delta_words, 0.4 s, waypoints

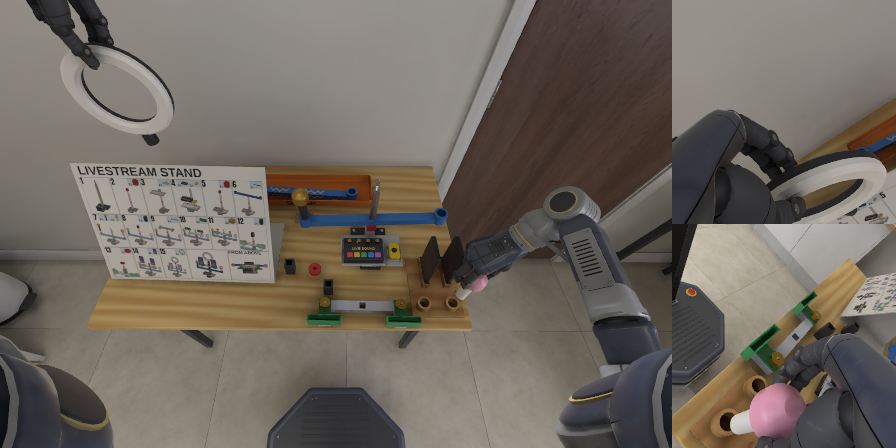R 319 637 287, 0 100 0, -97 0 -24, 42, tips 15 16 125, 24 73 125, 6 73 125, -10 40 58, -21 40 53. L -363 225 470, 0 100 0, 1 0 -100, 16, tips 15 -30 125, 24 -60 125, 5 -61 125, -10 -43 56, -22 -42 51. Base. Head 0 55. Camera 803, 0 82 57, 100 0 0

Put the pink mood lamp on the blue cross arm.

R right 31 up 78 away 44 cw 7 close 15t501518497i499492498m500491498r499502498l500501499 L right 0 tipaway 0 close 15t504471489i497520491m500509496r500501500l501500500 B500500500
